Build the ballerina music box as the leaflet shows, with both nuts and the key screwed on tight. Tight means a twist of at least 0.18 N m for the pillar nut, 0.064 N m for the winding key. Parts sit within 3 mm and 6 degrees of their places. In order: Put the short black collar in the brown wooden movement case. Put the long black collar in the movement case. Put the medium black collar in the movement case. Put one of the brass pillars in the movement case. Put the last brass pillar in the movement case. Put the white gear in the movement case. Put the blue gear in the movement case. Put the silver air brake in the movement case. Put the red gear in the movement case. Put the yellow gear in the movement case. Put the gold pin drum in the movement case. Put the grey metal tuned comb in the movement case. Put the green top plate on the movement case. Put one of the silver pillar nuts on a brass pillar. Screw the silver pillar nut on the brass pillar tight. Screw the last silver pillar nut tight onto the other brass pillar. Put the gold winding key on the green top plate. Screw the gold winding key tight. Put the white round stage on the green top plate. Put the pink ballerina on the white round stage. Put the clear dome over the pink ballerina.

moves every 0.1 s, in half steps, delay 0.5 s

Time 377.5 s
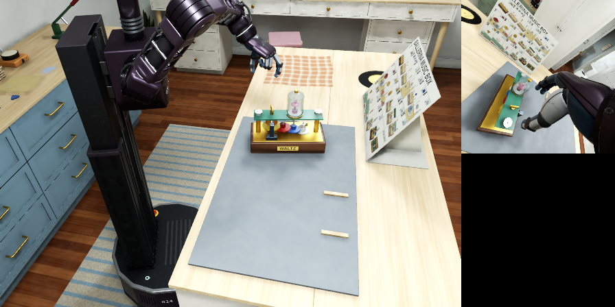C540 R520631513500600500595500468063t513501605i520577606m505577605r492533556l482533550e471566462

hold
hold
hold
hold
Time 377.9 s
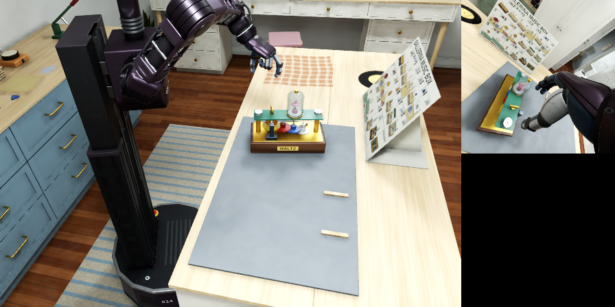C540 R520631513500600500595500468063t513501605i520577606m505577605r492533556l482533550e471566462

hold
hold
hold
hold
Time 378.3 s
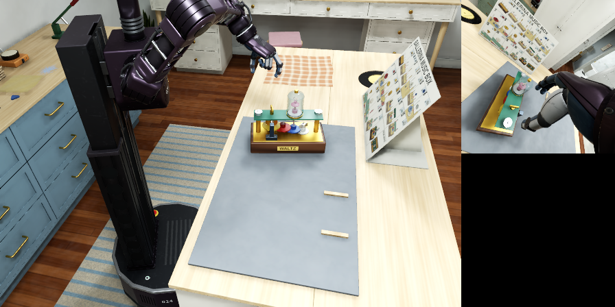C540 R520631513500600500595500468063t513501605i520577606m505577605r492533556l482533550e471566462

done
